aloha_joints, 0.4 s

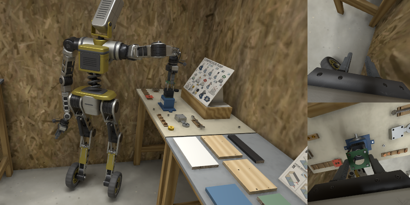R joints 72 139 -77 128 101 -82 -126, 131 -499 1006, 0 0 -100, -89 -45 0, 59. L joints 9 18 -121 29 44 -32 22, 19 360 421, -22 40 -89, 83 56 4, 40. Torso joints 427. Base. Camera -1457 -647 1448, 92 15 -36, 20 -97 11
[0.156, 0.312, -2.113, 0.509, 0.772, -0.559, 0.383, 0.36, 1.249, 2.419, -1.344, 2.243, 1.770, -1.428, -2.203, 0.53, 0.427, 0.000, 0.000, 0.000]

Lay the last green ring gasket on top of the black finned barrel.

[0.156, 0.312, -2.113, 0.509, 0.772, -0.559, 0.384, 0.36, 1.245, 2.394, -1.481, 2.252, 1.676, -1.315, -2.184, 0.44, 0.427, 0.000, 0.000, 0.000]
